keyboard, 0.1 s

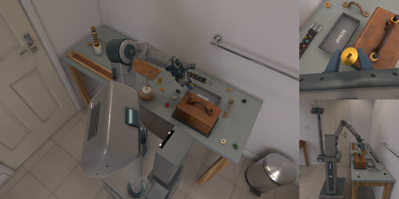R 279 914 743, 62 78 1, 2 0 -100, 38. Base. Camera 1118, 3 82 57, 100 -3 0

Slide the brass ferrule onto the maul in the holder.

> a23 r5 w5 q1 x9
